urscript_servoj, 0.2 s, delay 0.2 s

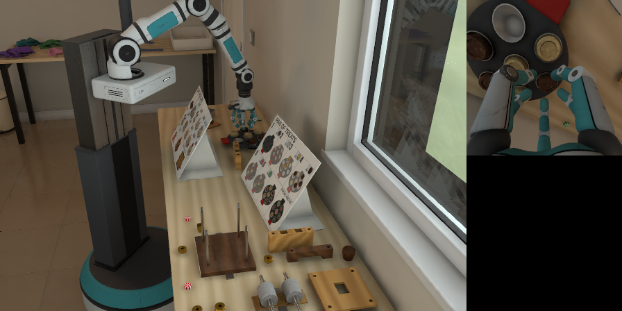R joints -49 56 95 0 28 -57, 415 416 916, 0 0 -100, -29 96 0, 49, tips 0 -33 147, 31 -10 147, 20 26 147, -19 26 147, -31 -10 147. Torso joints 872. Base. Camera 1236 -1414 1773, -39 80 -46, 90 43 0
servoj([-0.8628, 0.9757, 1.6645, 0.0006, 0.4964, -1.0028])
rq_move(175)
set_thumb([0.000, -0.033, 0.147])
set_index([0.031, -0.010, 0.147])
set_middle([0.020, 0.026, 0.147])
set_ring([-0.019, 0.026, 0.147])
set_little([-0.031, -0.010, 0.147])
set_torso([0.872])
set_base([0.000, 0.000, 0.0000])

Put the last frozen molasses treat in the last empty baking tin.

servoj([-0.7299, 0.7947, 1.8148, 0.0012, 0.5298, -1.1360])
rq_move(126)
set_thumb([0.000, -0.049, 0.147])
set_index([0.046, -0.015, 0.147])
set_middle([0.029, 0.039, 0.147])
set_ring([-0.029, 0.039, 0.147])
set_little([-0.046, -0.015, 0.147])
set_base([0.000, 0.000, 0.0001])
